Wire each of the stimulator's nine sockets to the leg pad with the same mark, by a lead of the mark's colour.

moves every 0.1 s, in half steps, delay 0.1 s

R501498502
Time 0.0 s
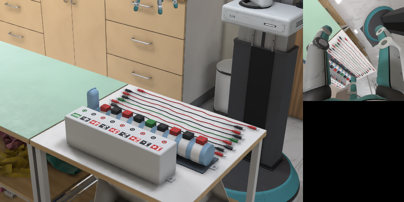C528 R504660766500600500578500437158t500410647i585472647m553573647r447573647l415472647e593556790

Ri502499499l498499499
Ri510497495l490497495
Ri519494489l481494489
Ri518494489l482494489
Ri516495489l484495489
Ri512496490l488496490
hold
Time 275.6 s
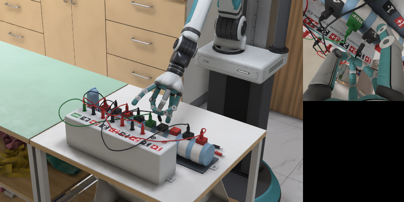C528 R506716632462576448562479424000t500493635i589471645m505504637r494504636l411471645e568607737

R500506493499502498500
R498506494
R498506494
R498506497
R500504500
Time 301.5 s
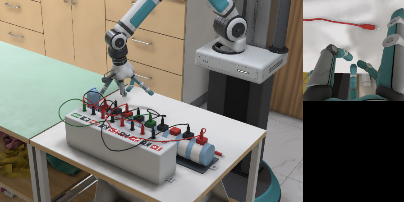C528 R473741717511599507521491597018t500483632i612463630m510514633r490514632l388464630e538616749

R465498456495574518500
R473504467495558513500
R485508481494536509500
R494510492496518505500
R499508498
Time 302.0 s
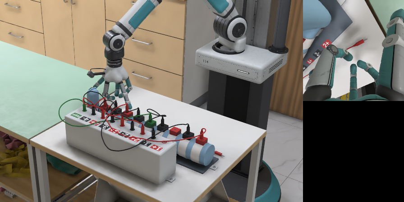C528 R465742708500600500568500573018t500483632i611464631m510514633r490514632l388464630e536618747

R500504500
R501502502
hold
hold
hold
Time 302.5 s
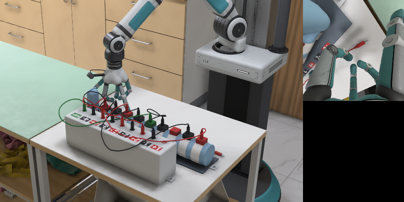C528 R465743707500600500569500572018t500483632i611464631m510514633r490514632l388464630e536619747

hold
R497510495496510505500
R492522491491518508500
R493526490491516508500
R496526493493512507500
R498528497
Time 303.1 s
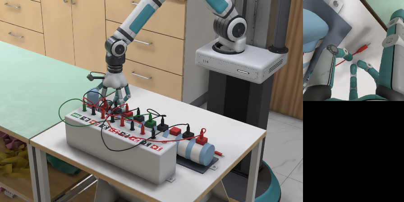C528 R463749705494600495577508563018t500483632i611464631m510514633r490514632l388464630e535620746

R500526500
R501520502
R501512502
R501506502
R501504502
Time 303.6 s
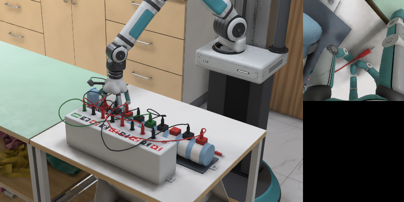C528 R463754705494600494577509563018t500483632i611464631m510514633r490514632l388464630e533622745

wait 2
Rt500503500m498497500r502498500l499500499
Rt500505500m497496500r503496500
hold
Rt500505500m497496500r503496500
Rt500505500m497496500r503496500
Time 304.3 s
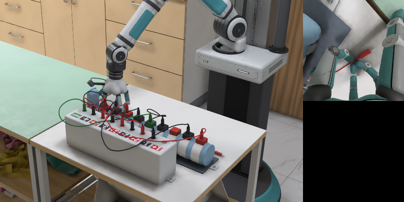C528 R463754705494600494577509563009t500488632i611464631m507510632r492511632l389464631e533622745

Rt500505500r503496500
Rt500505500m497496500r503496500
Rt500505500m496496502r504496501
Rt500506499m495495501r505495501
Rt500501498m495494500r505494500
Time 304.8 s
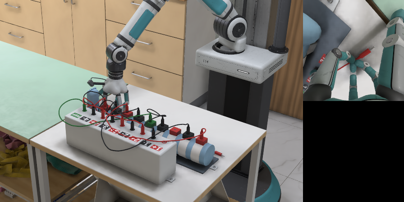C528 R463754705494600494577509563001t500493635i611464631m506506635r493507635l389464631e533622745

Rt500503497m497498498r504497498
Rt500506495i501500499m496496496r505496496
Rt500509494i498501502m495496495r506496495l501500501
Rt500510493i495502505m494494494r506494494l505501504
R500500500i493502506l507502506
